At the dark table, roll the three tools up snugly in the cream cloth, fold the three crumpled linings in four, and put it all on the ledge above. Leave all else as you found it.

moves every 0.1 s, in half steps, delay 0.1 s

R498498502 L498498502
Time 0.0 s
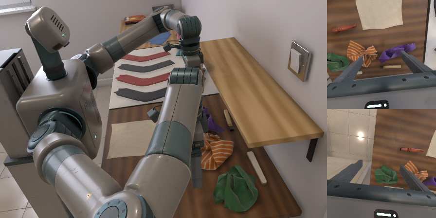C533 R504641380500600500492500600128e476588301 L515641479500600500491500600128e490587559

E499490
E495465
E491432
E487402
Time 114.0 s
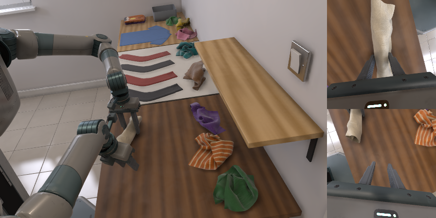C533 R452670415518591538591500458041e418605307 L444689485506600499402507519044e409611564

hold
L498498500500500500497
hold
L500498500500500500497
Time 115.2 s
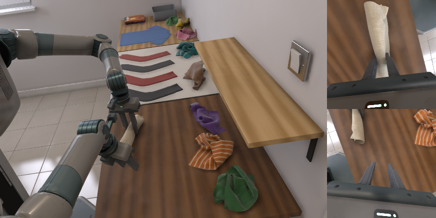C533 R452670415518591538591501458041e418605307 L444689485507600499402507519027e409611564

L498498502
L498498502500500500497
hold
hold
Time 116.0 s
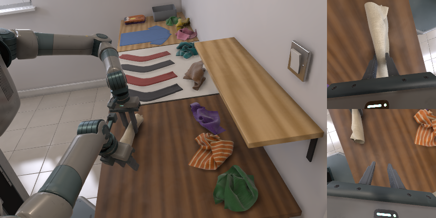C533 R452670415518591538591501458041e418605307 L444687485507600499402507519026e409610564

L512438505499496494500
L518430506499494490500
L523426508497494486500e503460512
L527424510497494484500e501458516
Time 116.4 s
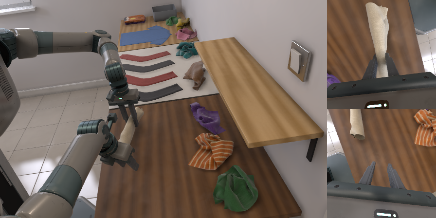C533 R452670415518591538591501458041e418605307 L447678485510599498402511517026e410606565

L533424513498492482500e498460518
L535426513498492482500e496464518
L539428518498492482500
L542430520498492482500
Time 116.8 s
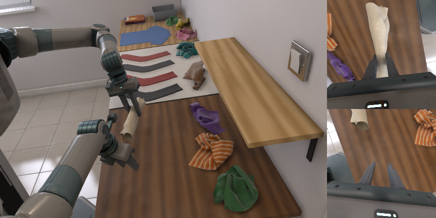C533 R452670415517591538591501458041e418605307 L452666487520598498403521513026e410600568

L548432520498492480500
L552434523498492480500
L550440523498492482500
L544450522497492486500
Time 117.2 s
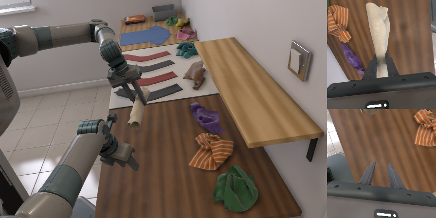C533 R452670415518591538591501458041e418605307 L460655491531595498405531508026e408595571

L537462517499494488500
L527472512499496492500
L515482507
hold
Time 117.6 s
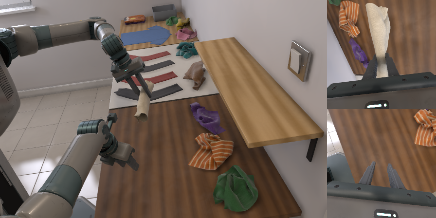C533 R452670415518591538591501458041e418605307 L467650494537593498407537505026e408592572

L502494502500500498500
hold
hold
hold
hold
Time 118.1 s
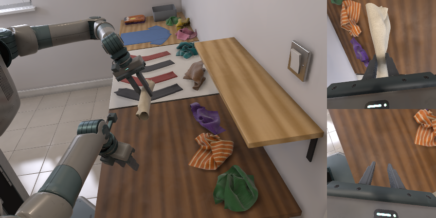C533 R452670415518591538591501458041e418605307 L467649494538593498407538505026e407591573

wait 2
L500484502500498498500
L504468504500498496500
L511446509501496492500
L519428514499496490500
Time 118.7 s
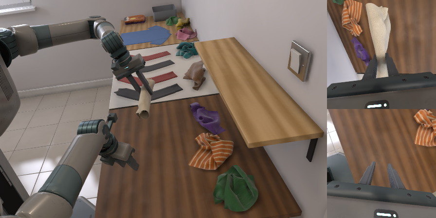C533 R452670415517591538591501458041e418605307 L468646494539592498408539504026e407590573

L528408519499494488500
L536396523499492486500e499448508
L544390526501492484500
L550390529502492482500
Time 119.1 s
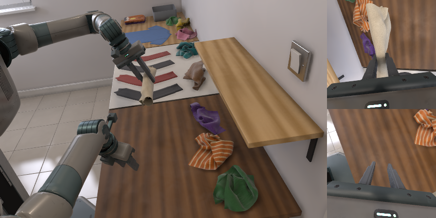C533 R452670415518591538591501458041e418605307 L473632498545589500411545501026e407584574

L556396529502492482500
L560402529500492482500
L562412530500490482500
L566418530500490482500
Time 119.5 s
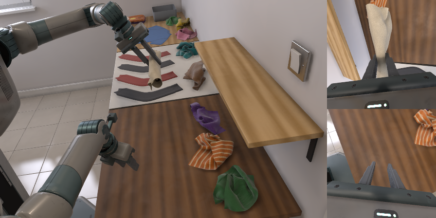C533 R452670415518591538591501458041e418605307 L482616502553585502416553497026e407576574

L568426530502492482500
L573432533502494482500
L579438533501496484500
L587440536501498484500
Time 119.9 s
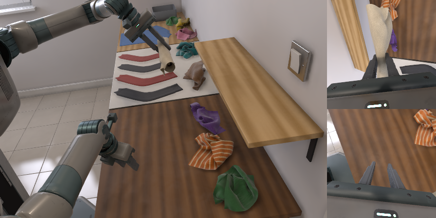C533 R452670415518591538591500458041e418605307 L494604507561579505421561494026e408572573

L595444539501498484500
L601450539501500484500
L605460538501500484500e520492478
L605468534501500484497
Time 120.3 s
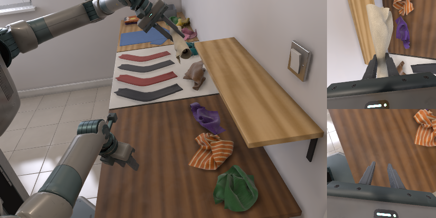C533 R452670415518591538591500458041e418605307 L510595513567574506426567494026e411570571

L608480530501500486500
L606490524
L606498522501500492500
L609504520
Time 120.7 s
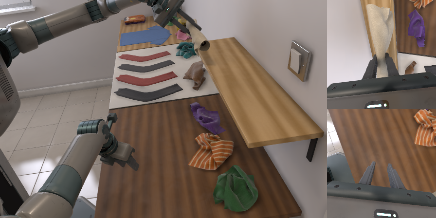C533 R452670415518591538591500458041e418605307 L528593518571570506430571494026e415569566

L609510520501500494500
L609516518
L599522515501500494500
L585522510
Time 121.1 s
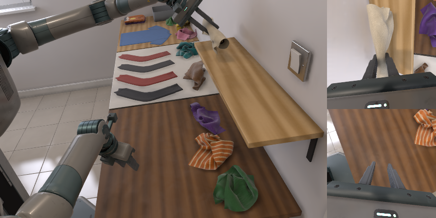C533 R452670415518591538591500458041e418605307 L546595522573569506432573494026e422570556

L566520508
L548516504
L528510503
hold
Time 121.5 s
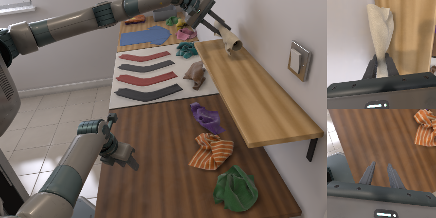C533 R452670415518591538591500458041e418605307 L558598523573568506433574494026e428571546

hold
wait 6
L496498500
L496500500
L496506498
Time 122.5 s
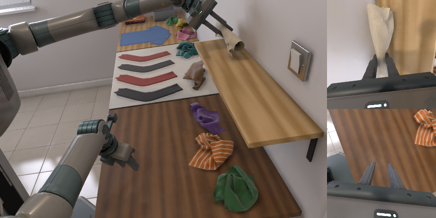C533 R452670415518591538591501458041e418605307 L559599523574567506433574494026e429571544

L496512498
L494516497500500498500
L494520497
L492520497
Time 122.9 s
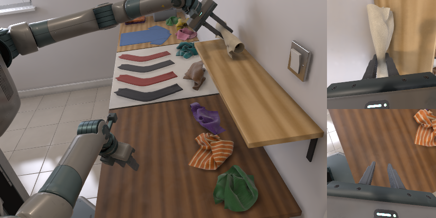C533 R452670415518591538591501458041e418605307 L559601522574567506433574494026e429572545

L488520497
L482516496
L474514498
L468510497
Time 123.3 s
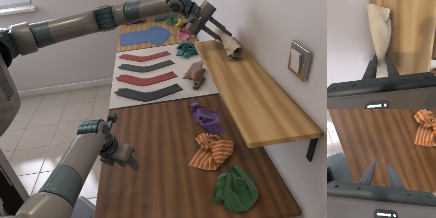C533 R452670415517591538591501458041e418605307 L558604522574567507434575495026e428574546

L464508499
L464508499
L466508499
L466508497
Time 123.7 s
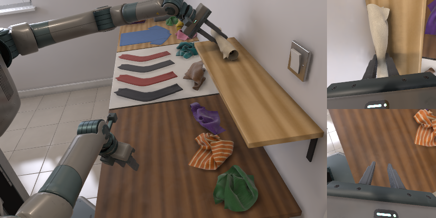C533 R452670415517591538591501458041e418605307 L553606522574566507434575495026e425576551

L468506497
L468504497
L470502497
L474502498
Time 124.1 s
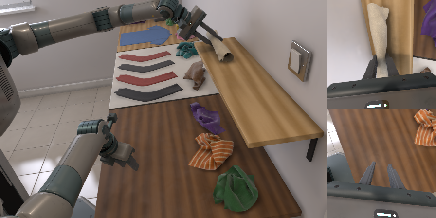C533 R452670415517591538591501458041e418605307 L548608521574566507434575495026e423578556

L478500496
L484500499
L488498499
hold
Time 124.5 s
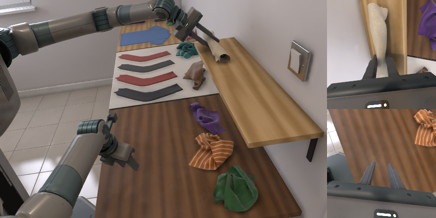C533 R452670415517591538591501458041e418605307 L545609521574566506434575494026e421578558

hold
hold
hold
L496500500
L494502501
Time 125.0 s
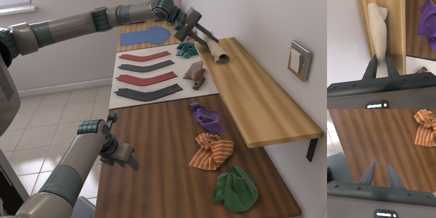C533 R452670415518591538591501458041e418605307 L544609521574567506434575494026e421578559

L494504501
L494504501
L492506499
L492506499498500502500
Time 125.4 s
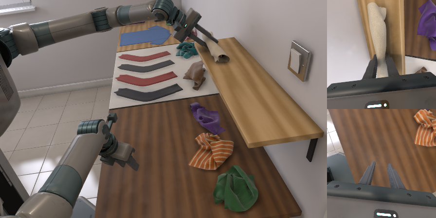C533 R452670415518591538591501458041e418605307 L544609521575566506434575494026e420579559

L498498500500500500500
L498498500500500502500
hold
hold
hold
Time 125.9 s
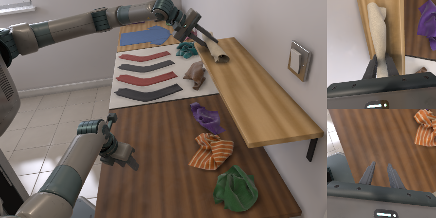C533 R452670415518591538591500458041e418605307 L543609521575566506434575494026e420579559

hold
hold
L500496500500500500504
L502494500500500500512
L504494500
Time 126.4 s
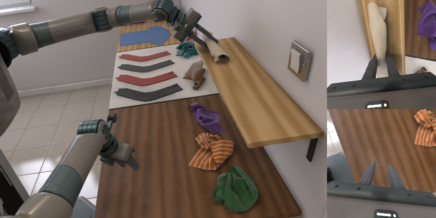C533 R452670415518591538591501458041e418605307 L544609521574567506434575494030e421578559

L506496501500500502509
L510494501
L512498501500498502504
L514496501
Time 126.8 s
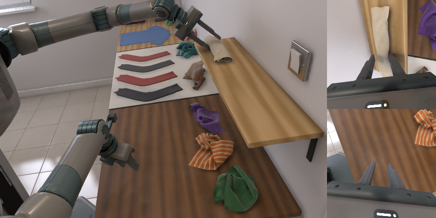C533 R452670415518591538591500458041e418605307 L545607521574567506433574494046e421578558

L512496501
hold
hold
hold
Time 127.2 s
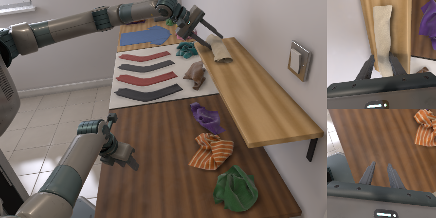C533 R452670415517591538591501458041e418605307 L547607521573568507433574494050e423577556

hold
hold
hold
L494496499
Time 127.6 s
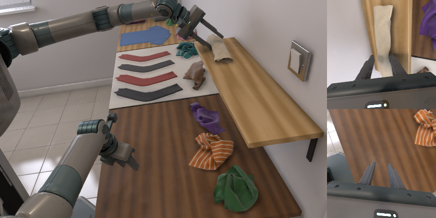C533 R452670415518591538591500458041e418605307 L547607521574567507433574494050e423577556

L492496501
L486496501
L482496500
L478498498500502500500
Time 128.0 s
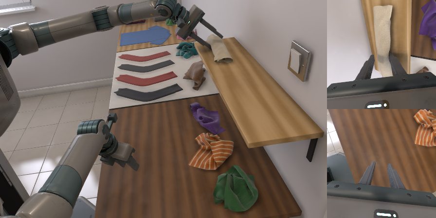C533 R452670415518591538591501458041e418605307 L546607521574567507433574494050e422577556

L474496498
L472496497
L472494499498500500503
L474494498
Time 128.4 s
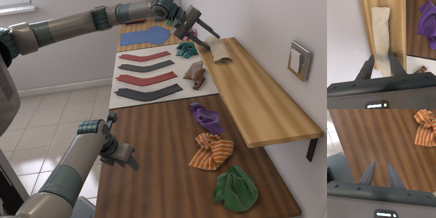C533 R452670415517591538591501458041e418605307 L543607521574567507433574494050e420577559

L474494498
L474492500
L474492498
L476488498500502502500
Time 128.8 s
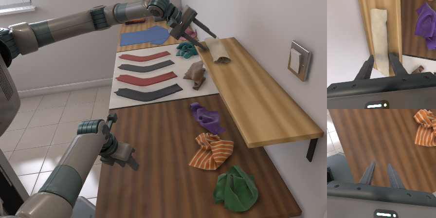C533 R452670415517591538591501458041e418605307 L539606521574567506433574494053e418577562

L476486498
L478484500
L478482498500500502500
L478480498
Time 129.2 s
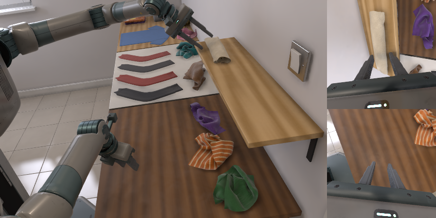C533 R452670415518591538591501458041e418605307 L535604520573568506433574494053e417576564

L480480498500500504500
L482480498
L484482499
L486484499
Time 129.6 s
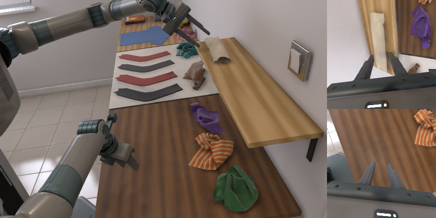C533 R452670415518591538591501458041e418605307 L532601520572569505431573494053e416575565

L490486499
hold
L496494500
hold
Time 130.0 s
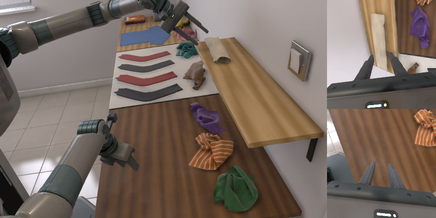C533 R452670415518591538591501458041e418605307 L531599520572569505431572494053e416573565

hold
R504498500500502500500 L482498496498498502497
R510498501 L465498491494496503496
R518498504500506500500 L441500481489494507500
R526498504498508500500 L422504475485490509497
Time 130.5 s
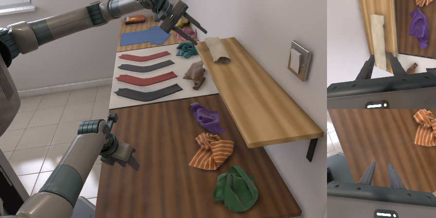C533 R453670415518591538590501457041e419605307 L529599519572570505431572493049e415573566

R536498505498510500500 L403510465479488510500
R544496506498512500500 L391518460475486512496
R548498506498514500500 L393524456473486514500
R547498508498514500500 L404530453471486515500
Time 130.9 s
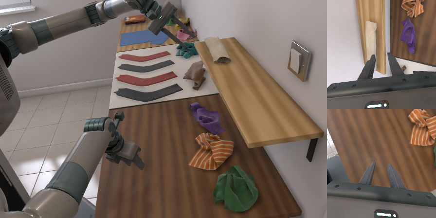C533 R458670416519591537588500453041e421605309 L515601514568573502428567481042e411575571

R549498508498514500500 L428536455470484517500
R551498509498514500497 L450540453470484519497
R549498510498512500500 L468552455472484522500
R549500510498512500500 L478568456472484524500
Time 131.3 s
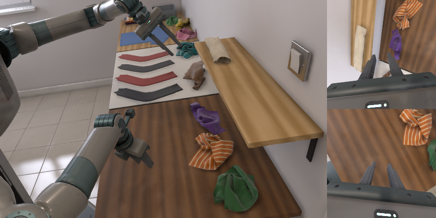C533 R466670417522591534584500446038e424605314 L502606507561579495425556464039e409578573

R549502512498512500500e523498530 L484584454472484524500
R549504512500514500500 L486598455472484524500
R549504514498514500500 L488608455472484524500
R547506514498514500497 L488616453472482524497e508562481
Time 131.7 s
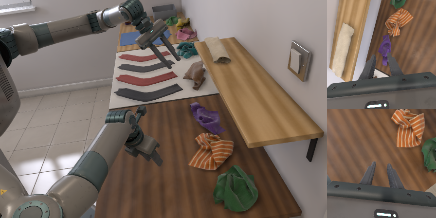C533 R475671419524592532580500440038e428605318 L499619500551585487423539450039e411585570

R549506516498512500500 L490620451472482522500
R549508516498512502500 L494622451472482522500
R549508516500512502500 L495618449470484521500
R549508516500512500500 L497612449472484522500
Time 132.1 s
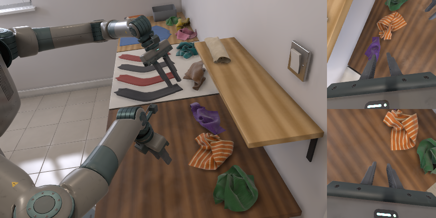C533 R483672421525592529575500434035e431606324 L498639492542588478425520437036e412595567

R551510517498514500500 L500604450478486520500
R551512519498514500500 L509594447486486517500
R553514519498514502500 L521586444495488512500
R553518519498514502500 L535580443501490508500
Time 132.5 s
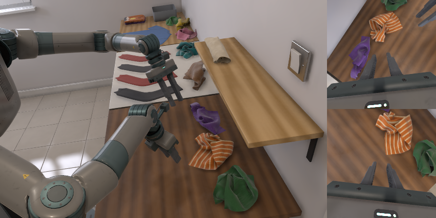C533 R491674424526593526570500429035e435607331 L499657484533589469429502430036e414606561

R552520521498514502500 L551576442505492507500
R552522521498514502500 L563572443507492507500
R548522520498512500500 L567564448506492505500
R543520518498510500500 L562552455506492505500
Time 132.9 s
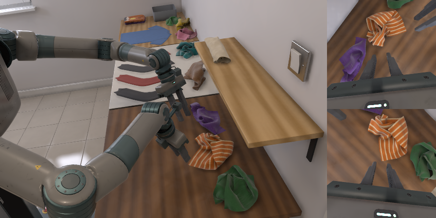C533 R500677428527594523565500424035e438609339 L506670474530591472433499426036e421611548

R531516513498508500500 L551538464
R521512510 L539526473504496500500
R512506505500504500500 L522514484
R506502505
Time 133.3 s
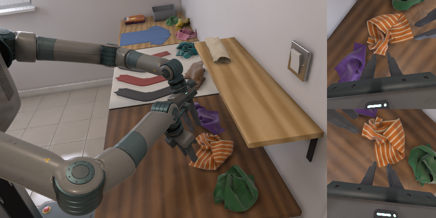C533 R507681430527594521561500421035e440610346 L516678468528593475435499424036e427613534

hold
L500496500500500500500
R498498500
hold
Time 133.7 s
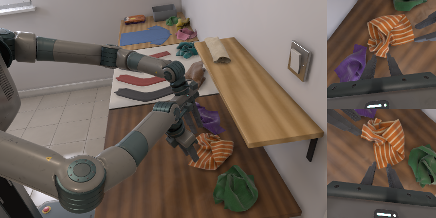C533 R508681431527594521560500420035e440610347 L517679467529593476436500423036e427613532

L498498500
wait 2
R500498502498502500500 L498498498
R502498504498504502500 L501500494502498500500
R503500506498508504500 L503502490
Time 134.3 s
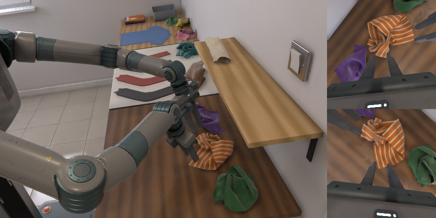C533 R508681431527594521560500420035e440610347 L517679467528593476436500423036e428612531

R505502509498510504500 L505504486502496502500
R505506509495514506500 L505510484502496502500
R507510511495516508500 L505518484502494502500
R505516507493520507500 L505526486502494502500
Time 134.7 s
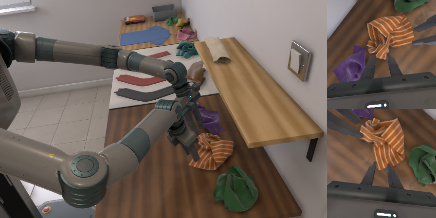C533 R509682432526595518556500417035e441610351 L518680465528593477437500422036e429612528

R505520509495518508500 L505530488502494502500
R504524502495514506500 L505532492
R502528502 L503532494502498500500
R500526500 L500530498
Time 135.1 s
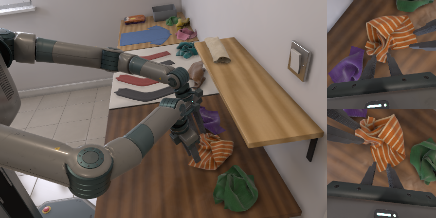C533 R510685433523596512547500412035e443611357 L520685463527594479440500420036e430614523

R498522502 L498524498500500498497
R498514500 L498514498500500500496
L498506500
L498500500500500500503
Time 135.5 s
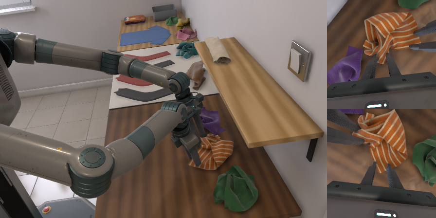C533 R510690433523597512546500411035e442613359 L520689462527594480440500420032e429616521

hold
hold
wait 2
R502498496500502500500
R505498490
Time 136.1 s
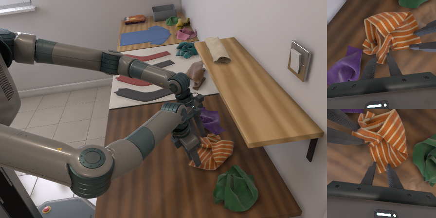C533 R510690433523597512546500411035e442613359 L520690462527594480440500420035e429616521

hold
hold
hold
hold
